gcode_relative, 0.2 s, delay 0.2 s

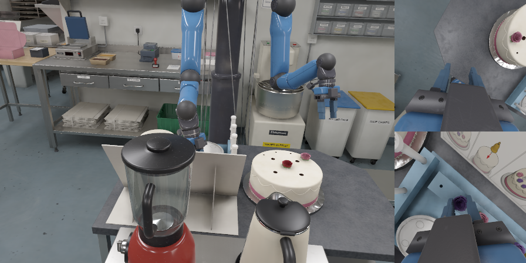R 616 -212 59, 26 22 -94, 65 -76 0, 30. L 477 341 211, 35 8 -93, 22 -98 0, 46. Base. Camera 1598 -309 696, -89 8 -44, 7 100 3

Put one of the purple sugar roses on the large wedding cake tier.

T1 G91 G1 X0.2 Y0.0 Z13.6 A0.0 B0.0 C0.0 S20.1
